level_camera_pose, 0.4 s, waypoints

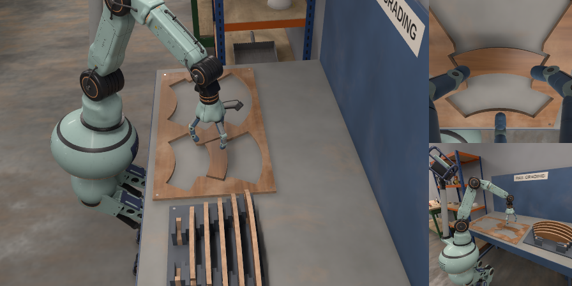R -54 1005 1216, 3 100 1, -47 2 -88, 91, tips 0 -54 146, 46 27 146, -47 27 146. Base. Camera 1115, -3 65 76, 100 5 0
R486751554503600501453502412091t500500500i500500500m500500500 B500500500

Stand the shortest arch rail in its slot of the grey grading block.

R487752557502600501453502412092
